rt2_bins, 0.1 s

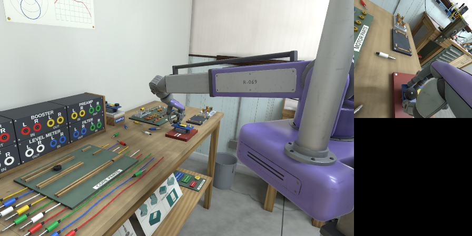R 732 131 66, -1 0 -100, 11 -99 0, 29, tips 15 26 122, 24 70 123, 6 70 123, -8 29 67, -17 31 59. Base. Camera -312 568 466, 87 -37 -32, -38 -92 5

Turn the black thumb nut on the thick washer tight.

0 128 128 128 129 128 170 172 128 128 128 128 127 127 128 127 128 128 128 128 128 128 130 128 128 128
